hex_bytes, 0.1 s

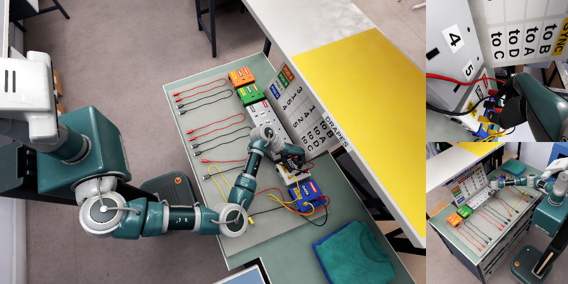R 295 819 215, 28 67 -69, 94 -4 33, 14, tips 14 26 125, 15 65 125, 6 43 74, -10 40 66, -21 39 59. Base. Camera 1723, -5 92 38, 100 5 0

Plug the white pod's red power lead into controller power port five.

7DE7867527B78AA798E0580980F802800800800800800800800800800800800800800800800
